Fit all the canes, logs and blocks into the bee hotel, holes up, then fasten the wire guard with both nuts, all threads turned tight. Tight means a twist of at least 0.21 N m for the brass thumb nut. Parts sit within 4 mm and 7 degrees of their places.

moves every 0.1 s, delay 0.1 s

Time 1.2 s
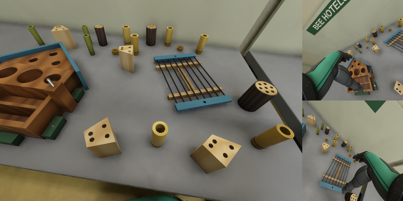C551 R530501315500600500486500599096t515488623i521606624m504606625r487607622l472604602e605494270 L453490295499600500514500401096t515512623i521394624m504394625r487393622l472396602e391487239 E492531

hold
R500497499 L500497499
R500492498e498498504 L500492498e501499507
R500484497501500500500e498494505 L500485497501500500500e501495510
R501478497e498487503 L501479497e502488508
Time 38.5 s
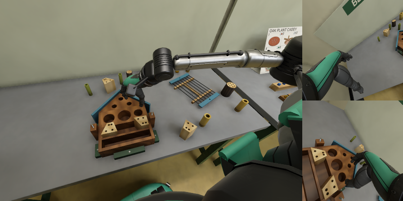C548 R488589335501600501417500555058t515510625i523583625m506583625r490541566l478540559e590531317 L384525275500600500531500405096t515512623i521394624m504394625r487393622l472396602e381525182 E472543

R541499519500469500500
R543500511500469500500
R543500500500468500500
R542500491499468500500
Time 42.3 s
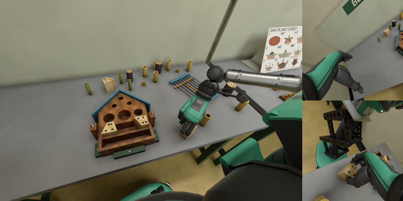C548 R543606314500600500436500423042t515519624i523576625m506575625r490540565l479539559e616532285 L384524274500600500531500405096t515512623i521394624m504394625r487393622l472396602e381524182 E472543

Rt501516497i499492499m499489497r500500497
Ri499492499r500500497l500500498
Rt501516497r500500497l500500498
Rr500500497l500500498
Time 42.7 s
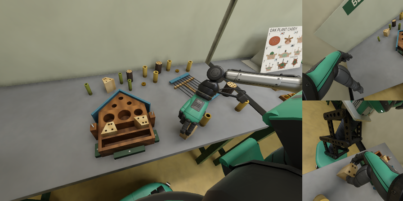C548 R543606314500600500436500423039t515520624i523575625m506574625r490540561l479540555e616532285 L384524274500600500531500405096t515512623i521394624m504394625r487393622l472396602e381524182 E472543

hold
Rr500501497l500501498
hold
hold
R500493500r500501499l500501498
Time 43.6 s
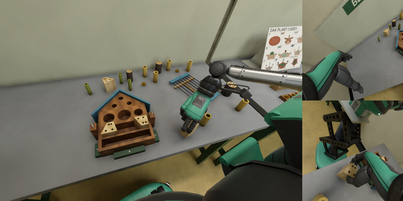C548 R543600315500600500436500423039t516520624i523574625m506574625r490542557l478541551e617532284 L384524274500600500531500405096t515512623i521394624m504394625r487393622l472396602e381524182 E472543

R481443500498492499500
R461458501498484499500
R442477501497477499500e459493569
R431491501496472500500e443488576
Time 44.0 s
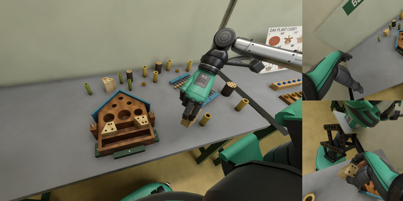C548 R535578315500600499446500416039t515520625i523574625m506574625r490542556l478541551e613531292 L384524275500600500531500405096t515512623i521394624m504394625r487393622l472396602e381525183 E472543

R429497501496470500500
R431500500497469501500
R431500499497469502500
R432501500497471502500e415498534
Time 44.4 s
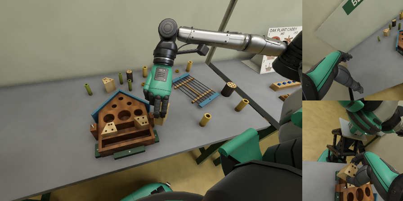C548 R508577315503600494484495401039t515520625i523574625m506574625r490542556l478541551e586527320 L384524275500600500531500405096t515512623i521394624m504394625r487393622l472396602e381525182 E472543

R434503500497474502500e416500522
R444509500497480502500e429503511
R458514499498486502500e446507504
R476514500499492501500
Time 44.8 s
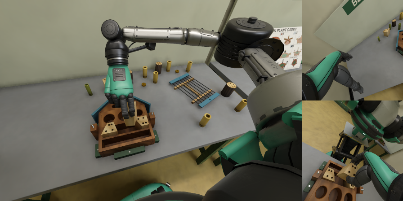C548 R482578315503599490520490403039t515520625i523574625m506574625r490542556l478541551e553528330 L384525275500600500531500405096t515512623i521394624m504394625r487393622l472396602e381525182 E472543

R490511501
R498507501501500501500
R500504500
R500502500
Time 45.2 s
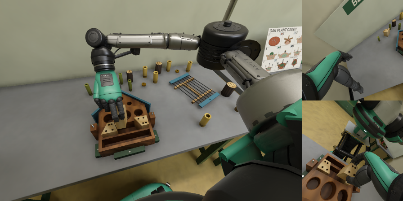C548 R475583315503599490527489404039t515520625i523574625m506574625r490542556l478541551e544530330 L384524275500600500531500405096t515512623i521394624m504394625r487393622l472396602e381525182 E472543

hold
hold
hold
hold
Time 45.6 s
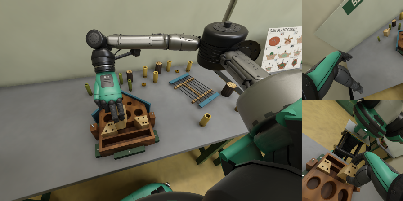C548 R475584315503599490527490404039t515520625i523574625m506574625r490542556l478541551e544530330 L384524275500600500531500405096t515512623i521394624m504394625r487393622l472396602e381525182 E472543

R502499501501499500500
R503500502501498499500t500518496m501491498r500501500
R502502502501498499500
R501504500
R500509500
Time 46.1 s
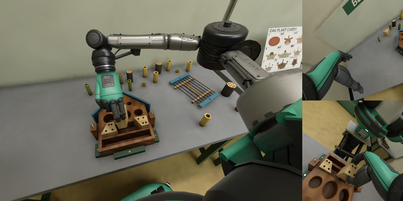C548 R476584316504600491529491405039t514520624i524574625m507574625r490543556l478541551e544530330 L384524275500600500531500405096t515512623i521394624m504394625r487393622l472396602e381525182 E472543

R500513500
R498515499
R497513497
R498511497
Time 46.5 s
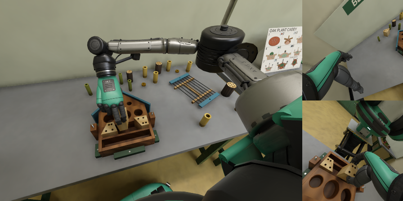C548 R476589315504600492529491405039t514520624i524574625m507574625r490543556l478541551e543532330 L384524275500600500531500405096t515512623i521394624m504394625r487393622l472396602e381525182 E472543

R499508499t502517496m499490497e498500500
R500505501
R499502503501500501500
R500504500503500501500
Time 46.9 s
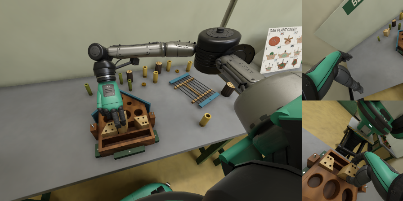C548 R475593315504600492529491405039t515520624i524574625m507574625r490543556l478541551e542533330 L384524275500600500531500405096t515512623i521394624m504394625r487393622l472396602e381525182 E472543

R501507497505500502500
R502515495507500502500
R501520495507500502500
R500522496505500501500
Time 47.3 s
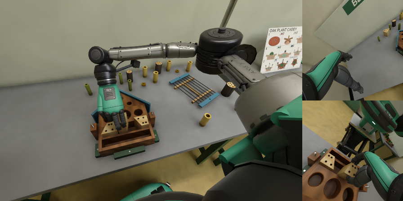C548 R475596314502600498529497404039t515520624i524575625m506574625r490543556l478541551e544534330 L384524275500600500531500405096t515512623i521394624m504394625r487393622l472396602e381525182 E472543

R499519498
R499514499
R500508500
R500503500
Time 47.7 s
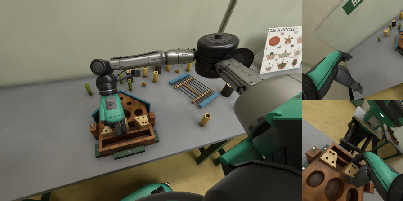C548 R475604313501600502529502404039t515520624i524574625m506574625r490543556l478541551e543537330 L384524275500600500531500405096t515512623i521394624m504394625r487393622l472396602e381525182 E472543

hold
R500500500
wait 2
Rt500509499i500496500m500495499
Rt499500500i500499500m500499500
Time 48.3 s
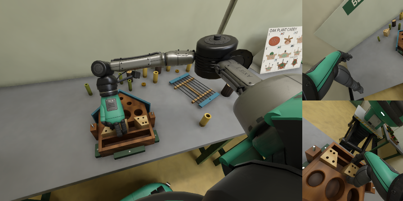C548 R475605313501600502529501404039t515520624i524574625m506574625r490543556l478541551e543537330 L384524275500600500531500405096t515512623i521394624m504394625r487393622l472396602e381525182 E472543

Rt500499500i500501500m500501500
Rt500499500i500502500m500502500
Rt500499500i500503500m500502500
Rt500498500i500503500m500503500
Rt500497500m500503500
Rm500502500r500499502l500499502
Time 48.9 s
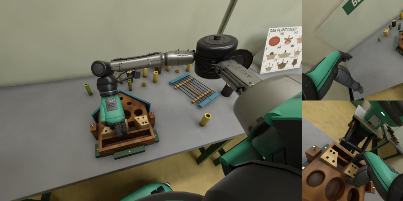C548 R475605313501600502529502404046t515517625i524578625m507578625r490543556l478541551e543537330 L384524275500600500531500405096t515512623i521394624m504394625r487393622l472396602e381525182 E472543

Rr500497504l500499503
Rr500498506l501498506
R500495500r500499504l500500504e500494500
R500487500l500500502
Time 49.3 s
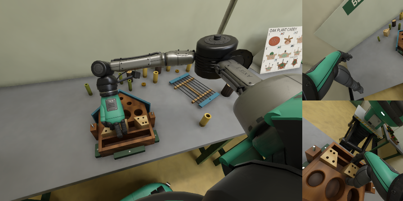C548 R475605313501600502529502404049t515515625i524579625m507579625r490540561l478540555e543537330 L384524275500600500531500405096t515512623i521394624m504394625r487393622l472396602e381525182 E472543

R501474504500503500500t500505500i500495500m500495500r500500504l501499504
R501463513500509500500
R500462526500516500500t500505500i500495500m500495500
R500475539499524501500t500505500i500496500m500496500r500500501e516489500
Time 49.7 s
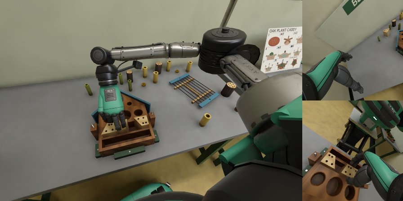C548 R475593317501600502522502402041t515519625i524574625m507575625r490540565l479539559e545533330 L384525275500600500531500405096t515512623i521394624m504394625r487393622l472396602e381525182 E472543

R501488545499530501500t500504499m500498499l500501499e516494500
R501496546500532501500t500501500m500498500l500501500e515498500
R500499543500531500500t500502500i500499500m500498500e513501499
R500500541500531500500t500506499i500497499m500497499r500500498l500500499e511502499
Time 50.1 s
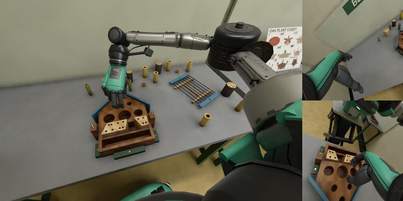C548 R475589335501600501480501402034t515522624i524571625m507572625r490540566l479539559e551530330 L384525275500600500531500405096t515512623i521394624m504394625r487393622l472396602e381525182 E472543

R500499540500531501500t499500500i500499500m499500500r500500501l500499500e511501499
R501500539500531501500i500501500m500501500r500500501e511500499
R501500539500531501500r500500501l500500501
R500500539500531501500t500499500
